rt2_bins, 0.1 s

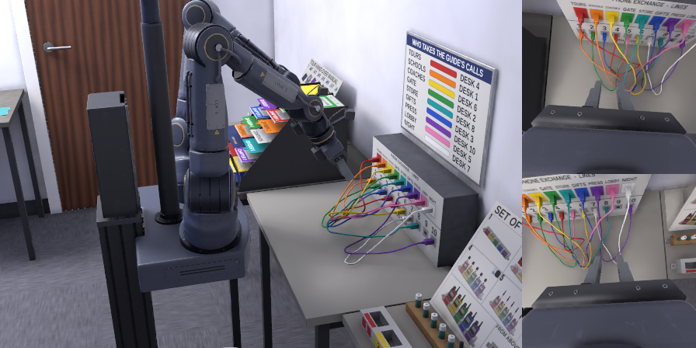R 438 -110 255, 50 0 -87, 1 -100 1, 28. L 437 95 255, 50 0 -86, 0 -100 0, 28. Base. Camera -91 -1559 938, 18 90 -40, 98 -21 -3

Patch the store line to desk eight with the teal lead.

1 128 128 128 128 128 128 191 128 128 128 128 128 128 191 128 128 128
